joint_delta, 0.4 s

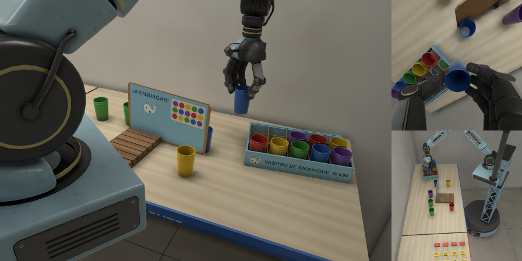R joints -9 45 20 90 -19 49 -51, 746 283 227, 0 0 -100, 5 100 0, 51, tips 0 -36 175, 30 30 177, 0 38 178, -30 31 177. Torso joints 627. Base. Camera 47 -386 584, 53 70 -49, 82 -58 5

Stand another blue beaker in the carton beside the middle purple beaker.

R568530497449497520420485t500505499i500500500m500490498r500500500 B500500500
